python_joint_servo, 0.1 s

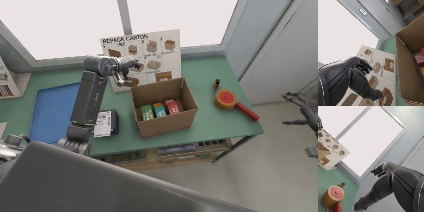R joints -6 77 -22 104 30 13 37, 505 -340 1099, 56 31 -77, 67 37 64, 81, tips 17 -8 104, 18 89 104, 4 91 105, -10 92 101, -25 90 84. L joints 10 18 5 107 -148 68 155, 551 269 1059, 27 3 -96, -89 40 -24, 56, tips 12 -5 105, 17 -74 105, 3 -74 106, -11 -74 103, -23 -76 92. Torso joints 918. Base. Head 16 59. Camera 118 18 1573, 50 14 -86, 28 -96 0
right.servo_j([-0.108, 1.350, -0.384, 1.820, 0.524, 0.228, 0.644])
right.gripper.move(0.081)
right.move_thumb(0.017, -0.008, 0.104)
right.move_index(0.018, 0.089, 0.104)
right.move_middle(0.004, 0.091, 0.105)
right.move_ring(-0.010, 0.092, 0.101)
right.move_little(-0.025, 0.090, 0.084)
left.servo_j([0.177, 0.309, 0.095, 1.865, -2.583, 1.191, 2.701])
left.gripper.move(0.056)
left.move_thumb(0.012, -0.005, 0.105)
left.move_index(0.017, -0.074, 0.105)
left.move_middle(0.003, -0.074, 0.106)
left.move_ring(-0.011, -0.074, 0.103)
left.move_little(-0.023, -0.076, 0.092)
torso.move(0.918)
base.move(0.000, 0.000, 0.000)
head.move(0.282, 1.026)

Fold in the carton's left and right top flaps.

right.servo_j([0.054, 1.348, -0.548, 1.802, 0.429, 0.247, 0.718])
right.move_thumb(0.012, -0.010, 0.103)
right.move_middle(0.004, 0.090, 0.105)
right.move_ring(-0.010, 0.090, 0.102)
right.move_little(-0.023, 0.088, 0.085)
left.servo_j([0.160, 0.308, 0.086, 1.872, -2.567, 1.129, 2.651])
left.gripper.move(0.066)
left.move_thumb(0.012, 0.002, 0.105)
left.move_index(0.017, -0.081, 0.105)
left.move_middle(0.004, -0.082, 0.106)
left.move_ring(-0.011, -0.082, 0.103)
left.move_little(-0.024, -0.082, 0.089)
